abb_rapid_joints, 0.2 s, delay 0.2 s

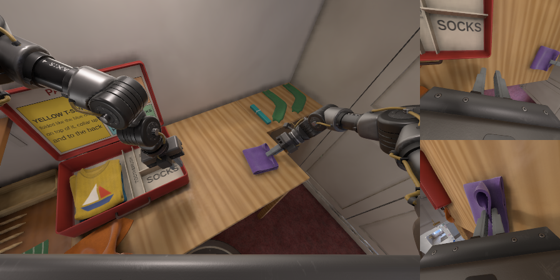R joints 77 36 -120 59 -37 51 -68, 550 -278 36, -19 68 -71, 19 -69 -70, 10. L joints 106 24 -116 134 -55 -12 31, 405 115 196, 12 -23 -97, 27 -93 25, 19. Torso joints 748. Base. Head 0 52. Camera 126 0 687, 62 0 -79, 0 -100 0
T_ROB_R: MoveAbsJ [77.1,36.1,-120.0,59.4,-36.5,51.2,-67.8], vmax, fine, tool0;
T_ROB_R: g_MoveTo 10.1;
T_ROB_L: MoveAbsJ [106.1,23.9,-116.0,133.5,-54.9,-12.4,30.8], vmax, fine, tool0;
T_ROB_L: g_MoveTo 18.5;
Set_torso [747.6];
Set_base [0.0,0.0,0.0];
Set_head [0.1,51.9];

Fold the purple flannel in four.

T_ROB_R: MoveAbsJ [78.1,36.9,-119.9,61.9,-37.3,47.5,-67.1], vmax, fine, tool0;
T_ROB_R: g_MoveTo 21.8;
